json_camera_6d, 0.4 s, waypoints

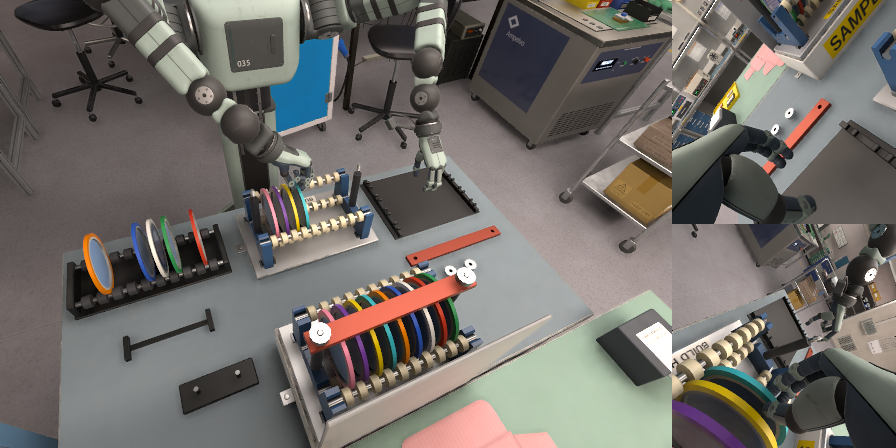R -87 -87 799, 2 74 67, 90 -30 30, 3, tips 12 31 105, 20 47 105, 5 47 105, -8 35 50. L 222 -113 912, -9 63 77, -41 -73 54, 41, tips 12 -13 104, 20 -66 105, 5 -66 105, -8 -34 55. Base. Camera 734, 9 -63 -77
{"right": {"position": [-0.087, -0.087, 0.799], "rotation": [-0.425, -0.601, 0.677, 0.905, -0.302, 0.300], "gripper": 0.003, "thumb": [0.012, 0.031, 0.105], "index": [0.020, 0.047, 0.105], "middle": [0.005, 0.047, 0.105], "ring": [-0.008, 0.035, 0.050]}, "left": {"position": [0.222, -0.113, 0.912], "rotation": [-0.906, 0.270, -0.327, -0.414, -0.730, 0.545], "gripper": 0.041, "thumb": [0.012, -0.013, 0.104], "index": [0.020, -0.066, 0.105], "middle": [0.005, -0.066, 0.105], "ring": [-0.008, -0.034, 0.055]}, "base": [0.000, 0.000, 0.000]}

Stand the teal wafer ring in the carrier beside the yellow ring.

{"right": {"position": [-0.088, -0.085, 0.802], "rotation": [-0.425, -0.600, 0.678, 0.905, -0.302, 0.300], "gripper": 0.000, "thumb": [0.012, 0.032, 0.105], "index": [0.020, 0.046, 0.105], "middle": [0.005, 0.046, 0.105], "ring": [-0.008, 0.035, 0.050]}, "left": {"position": [0.222, -0.113, 0.912], "rotation": [-0.906, 0.270, -0.326, -0.414, -0.729, 0.545], "gripper": 0.042, "thumb": [0.012, -0.013, 0.104], "index": [0.020, -0.066, 0.105], "middle": [0.005, -0.066, 0.105], "ring": [-0.008, -0.034, 0.055]}, "base": [0.000, 0.000, 0.000]}
